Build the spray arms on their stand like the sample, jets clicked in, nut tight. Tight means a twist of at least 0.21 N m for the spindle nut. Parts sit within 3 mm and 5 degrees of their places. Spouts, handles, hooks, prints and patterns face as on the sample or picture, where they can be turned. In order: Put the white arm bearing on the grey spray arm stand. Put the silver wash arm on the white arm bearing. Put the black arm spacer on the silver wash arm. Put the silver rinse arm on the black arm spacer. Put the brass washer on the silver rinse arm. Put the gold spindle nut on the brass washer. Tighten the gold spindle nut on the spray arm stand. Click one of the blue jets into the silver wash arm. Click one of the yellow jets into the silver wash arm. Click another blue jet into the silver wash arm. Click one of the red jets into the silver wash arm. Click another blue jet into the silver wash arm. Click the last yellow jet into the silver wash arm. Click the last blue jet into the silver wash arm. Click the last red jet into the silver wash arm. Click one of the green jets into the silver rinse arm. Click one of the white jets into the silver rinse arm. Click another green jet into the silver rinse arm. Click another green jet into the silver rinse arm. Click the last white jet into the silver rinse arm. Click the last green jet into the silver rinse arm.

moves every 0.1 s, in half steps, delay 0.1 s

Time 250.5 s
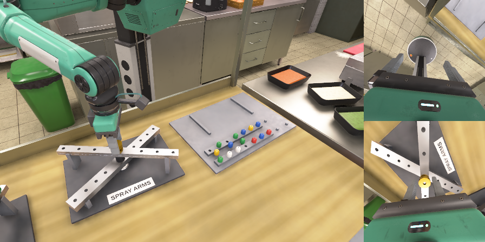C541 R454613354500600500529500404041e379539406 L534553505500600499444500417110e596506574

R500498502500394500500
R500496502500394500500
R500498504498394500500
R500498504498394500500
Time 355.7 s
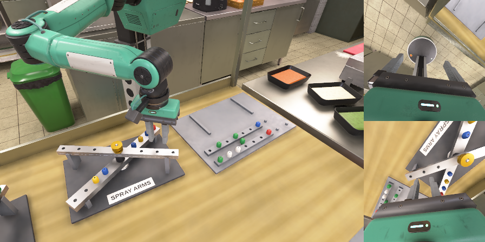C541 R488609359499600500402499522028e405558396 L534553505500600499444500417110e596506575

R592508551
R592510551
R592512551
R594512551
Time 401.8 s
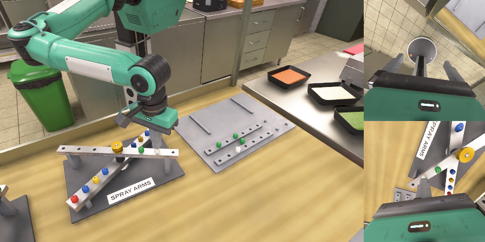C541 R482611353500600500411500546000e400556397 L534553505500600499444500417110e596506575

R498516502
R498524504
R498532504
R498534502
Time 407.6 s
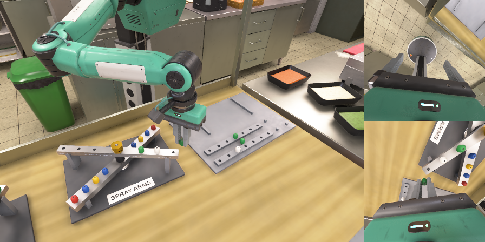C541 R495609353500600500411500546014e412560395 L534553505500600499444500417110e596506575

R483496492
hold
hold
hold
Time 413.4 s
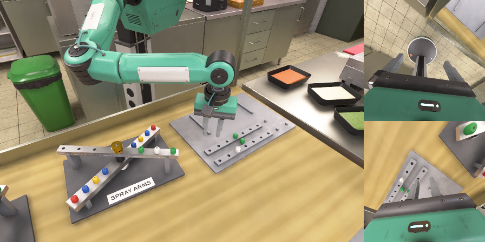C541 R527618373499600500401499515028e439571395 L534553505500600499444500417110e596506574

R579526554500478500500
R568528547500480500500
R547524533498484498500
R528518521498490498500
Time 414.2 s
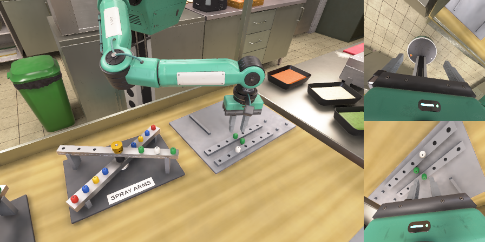C541 R546626385500600500400500495028e454575399 L534553505500600499444500417110e596506574

hold
hold
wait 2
R498514500
R498528500
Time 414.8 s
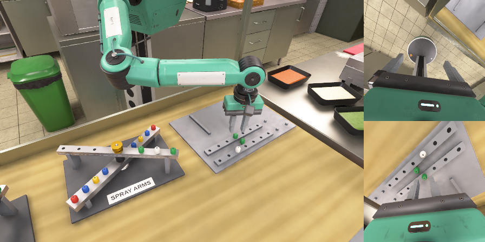C541 R546628385500600500400500495028e454575399 L534553505500600499444500417110e596506574

R498530502
R498524502
R498512502
hold
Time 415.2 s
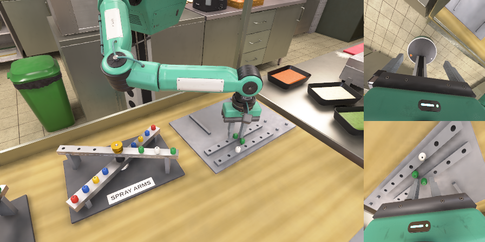C541 R546633384500600500400500495028e454577400 L534553505500600499444500417110e596506574

hold
R500498502500500500472
R500498502
hold
hold
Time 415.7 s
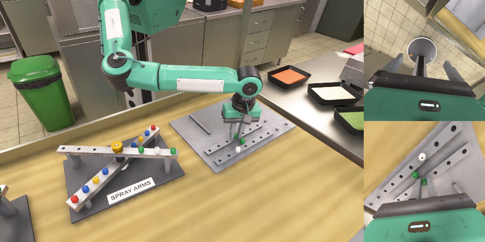C541 R546633384500600500400500495014e454577400 L534553505500600499444500417110e596506574

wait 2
R500476504
R498456502
R486454499500502500500
R472462495
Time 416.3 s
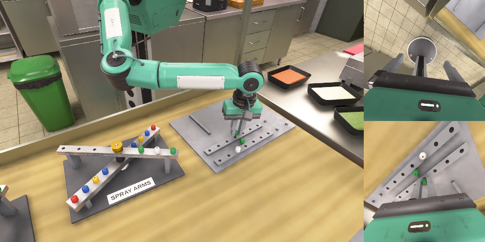C541 R545628384500600500400500495014e453575398 L534553505500600499444500417110e596506574

R447466489500502500500
R423470481500504500500
R410472478500504500500e421490489
R404472475500504500500
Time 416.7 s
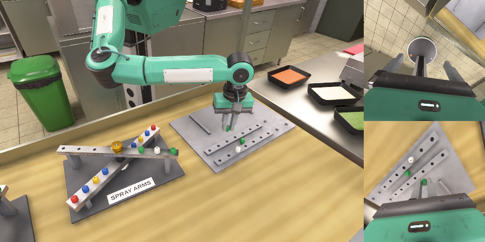C541 R532621381500600500400500497014e438572395 L534553505500600499444500417110e596506574

R402474475500504500500
R404474475500506502500
R404476477
R404478477502504500500
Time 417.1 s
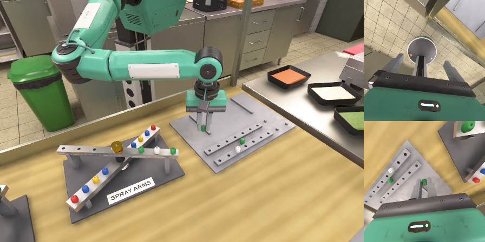C541 R508615374500600500400500501014e417565395 L534553505500600499444500417110e596506574

R404476475502504500500
R402476475500506500500
R402480475
R402480475500504500500
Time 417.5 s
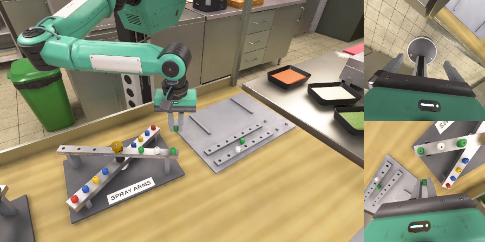C541 R489611369500600500400500504014e398555398 L534553505500600499444500417110e596506575

R402480477500506500500
R402482477
R402484475500504502500
R402486475500506502500
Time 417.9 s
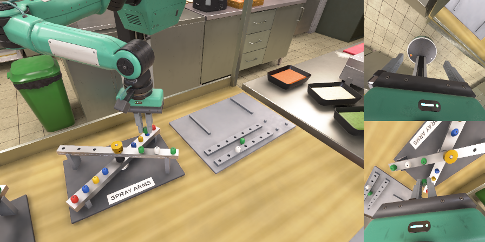C541 R465607362500600500400500508014e382541404 L534553505500600499444500417110e596506575

R402490475500506500500
R404494475500504500500
R412500478500504500500
R425506481
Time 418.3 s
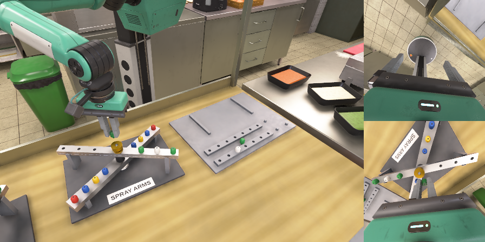C541 R446606357500600500401500511014e372528412 L534553505500600499444500417110e596506575

R449514489500502500500
R472518495
R488512499
hold
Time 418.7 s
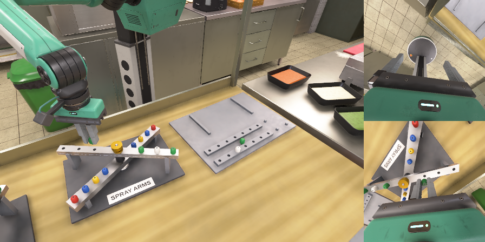C541 R436610354500600500401500513014e371525414 L534553505500600499444500417110e596506575

hold
hold
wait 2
R502498502
hold
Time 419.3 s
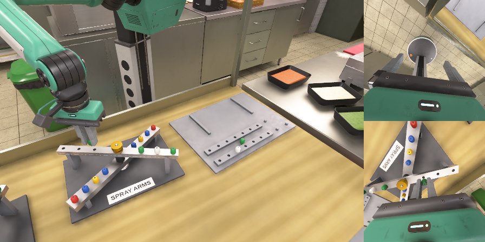C541 R436610354500600500401500513014e371525414 L534553505500600499444500417110e596506575

hold
hold
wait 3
R502512502
R502526502
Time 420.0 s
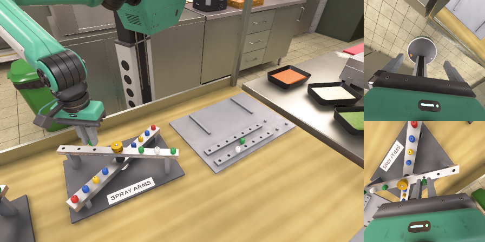C541 R437611354500600500401500513014e371526413 L534553505500600499444500417110e596506575

R502528502
R500520504
R500510504
hold
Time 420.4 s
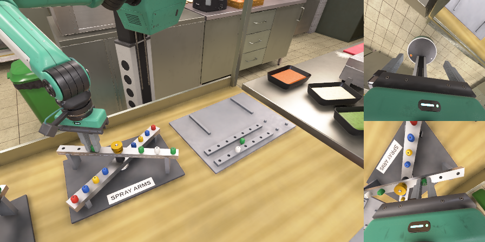C541 R437615354500600500401500513014e372527412 L534553505500600499444500417110e596506575

hold
hold
R500502502500502500512
hold
hold
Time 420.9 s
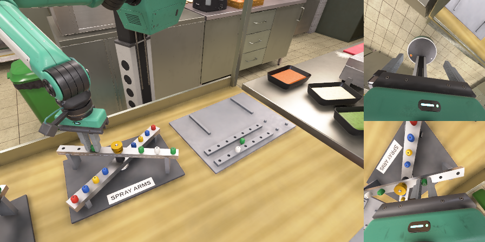C541 R437616354500600500401500513026e372527412 L534553505500600499444500417110e596506575

hold
R499486506
R499470506e496502504
R500468504e496502504
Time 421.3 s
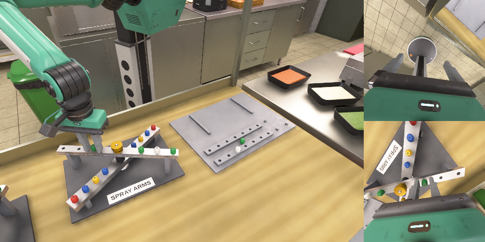C541 R437614354500600500401500513026e371527413 L534553505500600499444500417110e596506575

R500482502e500502500
R498492502e500506498
Re500508498
hold
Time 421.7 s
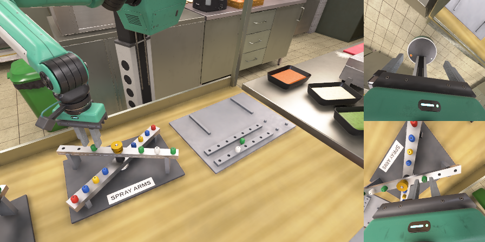C541 R437611354500600500401500513026e371527413 L534553505500600499444500417110e596506575

hold
R500496504500500500474
hold
R500498502
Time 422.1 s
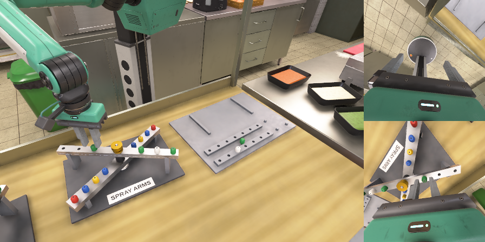C541 R437611354500600500401500513016e371527413 L534553505500600499444500417110e596506575

hold
R500504502
R500512504
R500520504
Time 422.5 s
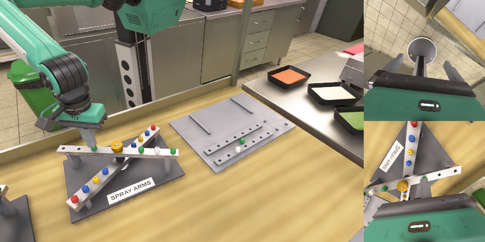C541 R437612354500600500401500513000e371527413 L534553505500600499444500417110e596506575

R500530504
R500536504
R500536504
hold
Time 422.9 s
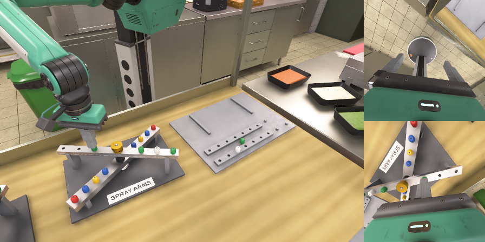C541 R437612354501600499401501514000e371528413 L534553506500600499444499417110e596506574

hold
hold
R500512504
R502492504
R516474505
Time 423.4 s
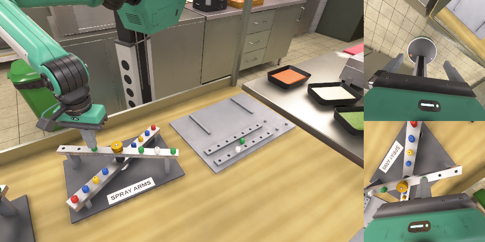C541 R437612354500600500401500514000e371528413 L534553505500600499444500417110e596507574

R535464509
R565472518
R591488518498500500528
R603500516
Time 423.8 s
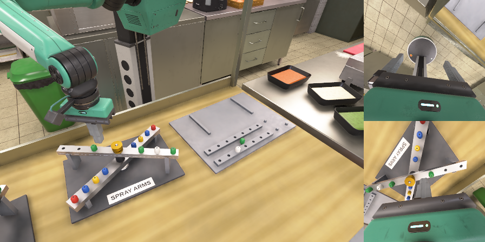C541 R448607356500600500401500513000e376534409 L534553506500600499444500417110e596506575

R605506516
R605508518
R603510520
R603512520
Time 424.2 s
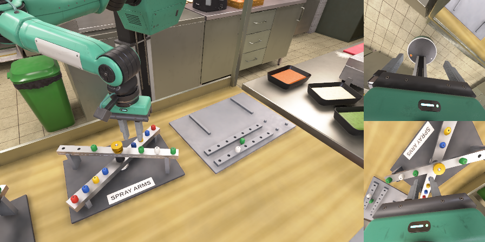C541 R471609359500600500401500513028e390549400 L534553505500600500444500417110e596506575

R603514520
R603514518
R603516518
R603518518
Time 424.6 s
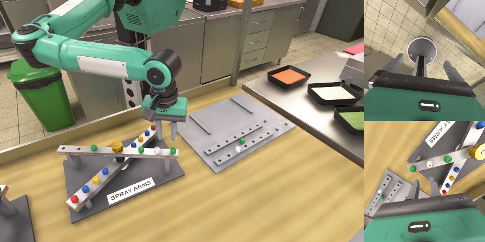C541 R494613362500600500401500514028e410562395 L534553505500600499444500417110e596506575

R603518518
R601518517
R601520517
R601522517
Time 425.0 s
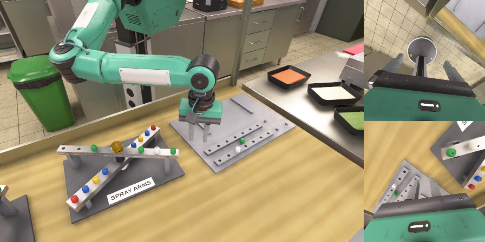C541 R517618365500600500401500514028e431570395 L534553505500600499444500417110e596506575

R599522517
R591522516
R577522515
R555520511
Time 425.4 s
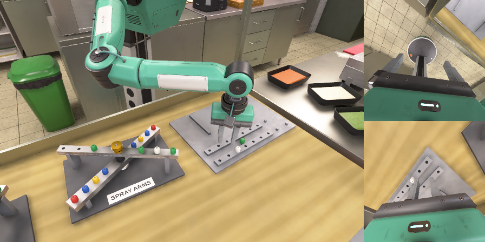C541 R538623368500600500401500514028e451573397 L534553505500600499444500417110e596506574

R533516509
R516508505
hold
hold
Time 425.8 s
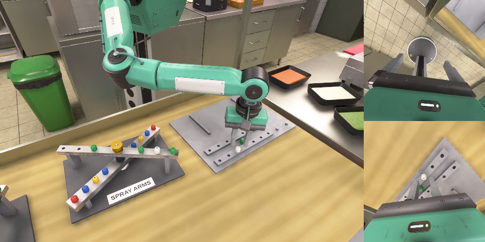C541 R545627369500600500401500513028e456574399 L534553505500600499444500417110e596506574

hold
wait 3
R498512502
R498526500
R498528502
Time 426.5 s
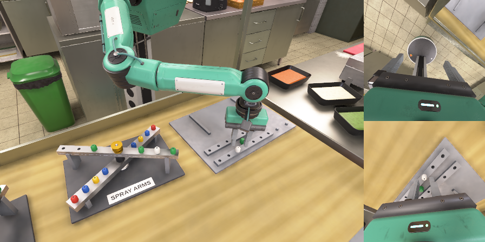C541 R545630369500600500401500513028e456575399 L534553505500600499444500417110e596506574

R498522502
R500512502
hold
hold
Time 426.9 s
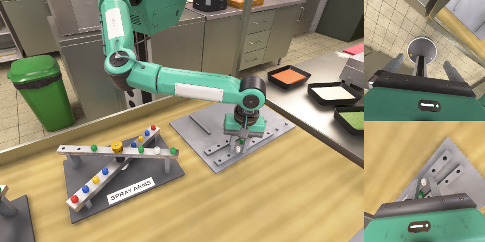C541 R545633369500600500401500513028e456576400 L534553505500600499444500417110e596506574

R498496504500500502472
hold
hold
hold
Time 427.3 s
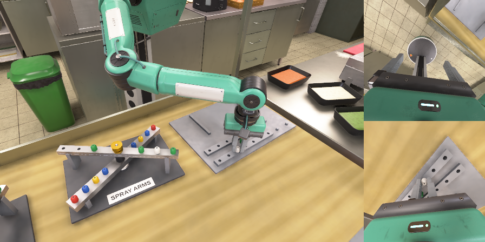C541 R544633369499600500401499513014e457576400 L534553505500600499444500417110e596506574

hold
hold
R498480502
R492464501
R468460499
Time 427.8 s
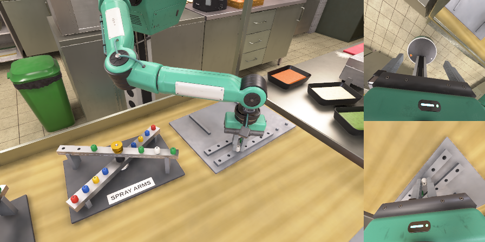C541 R544630369500600500401500513014e456575399 L534553505500600499444500417110e596506574

R442466497
R418468492
R405466489500502500500
R399466489
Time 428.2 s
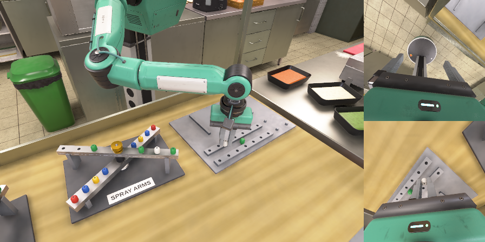C541 R528622367500600499401500514014e439572395 L534553505500600499444500417110e596506574

R400468491502502500500
R400468491502502500500
R400470491500502500500
R400470491500502500500
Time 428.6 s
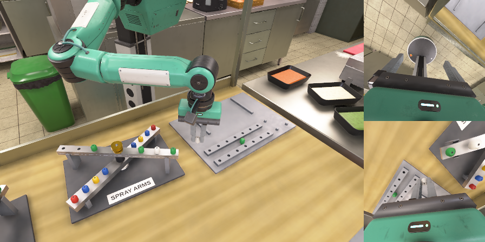C541 R505616364500600499401500515014e417565395 L534553505500600499444500417110e596506575

R399470489
R399472489500502502500
R398474491500504502500
R398476491
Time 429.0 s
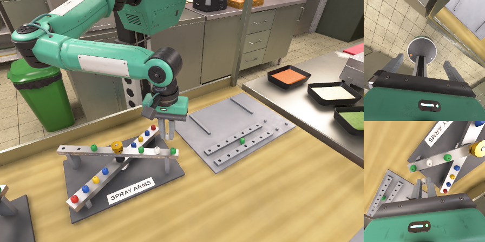C541 R483610361500600499401500517014e397554398 L534553505500600499444500417110e596506575

R399476489502502500500
R398476491
R398478491500502500500
R398482491
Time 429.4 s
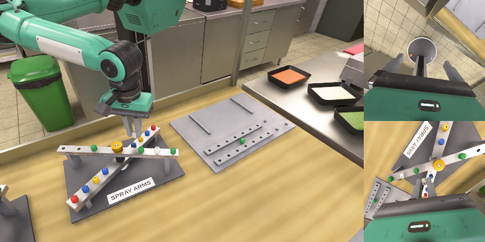C541 R460606358500600500402500519014e381539405 L534553505500600499444500417110e596506575

R397484488500502500500
R397488488
R398494491500502500500
R408504491
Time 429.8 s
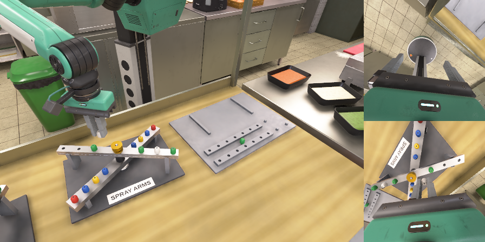C541 R438604356500600500402500520014e370524415 L534553505500600499444500417110e596506575

R422512493500502502500
R448520495e489496511
R474522498e496508502
R490514501e502506496
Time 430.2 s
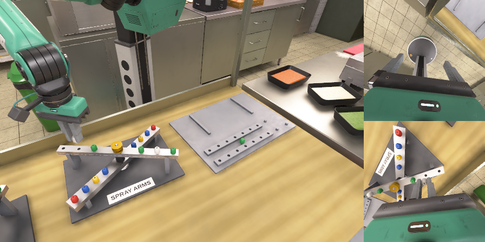C541 R426608354499600500402499521014e367520418 L534553505500600499444500417110e596506575

hold
hold
hold
hold
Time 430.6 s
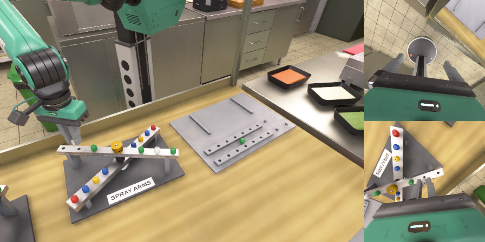C541 R425609354499600500402499521014e367520418 L534553505500600499444500417110e596506575

R500498502
hold
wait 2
R501508506
R501520508
